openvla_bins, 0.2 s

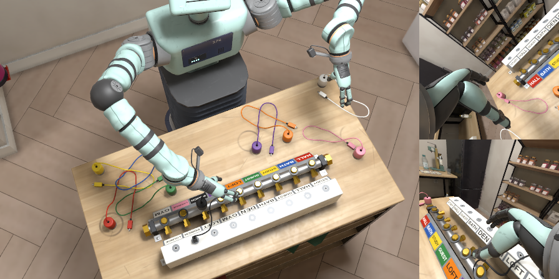R 57 150 1429, 48 6 88, 67 62 -41, 61, tips 13 2 104, 20 76 105, 5 76 105. L 403 -152 1445, 4 39 92, -37 -85 38, 81, tips 13 10 103, 18 -89 104, 3 -90 105. Base. Camera 1572, -4 -39 -92

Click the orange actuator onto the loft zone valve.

154 106 141 133 118 105 194 128 128 128 128 128 128 128 128 128 129 130 133 128 128 128 255 128 128 128 128 128 128 128 128 128 128 128 128
